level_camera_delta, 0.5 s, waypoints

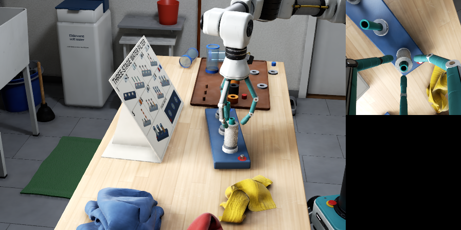R 179 691 1314, 0 100 1, 38 0 -93, 52, tips 0 -32 199, 27 16 200, -28 17 200. Base. Camera 1642, 0 46 89, 100 0 0

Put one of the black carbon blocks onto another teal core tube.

R513455601500495499501t500500500i501500500m500500499 B500500500
